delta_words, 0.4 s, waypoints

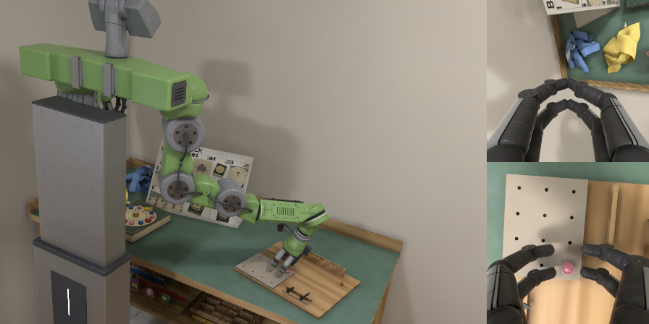R 235 981 1483, -28 94 20, 57 0 82, 33, tips 18 -24 131, 18 25 131, -18 25 131, -18 -25 131. L -471 627 2007, 24 85 47, -54 51 -67, 0, tips 19 4 146, 18 -5 145, -18 -5 146, -18 4 146. Base. Camera 1816, 4 37 93, 100 -9 0

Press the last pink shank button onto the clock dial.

R down 14 close 26t500514499i500486500m500486500r500514500 L left 1t500470480i500539471m500539470r500461470 B500500500
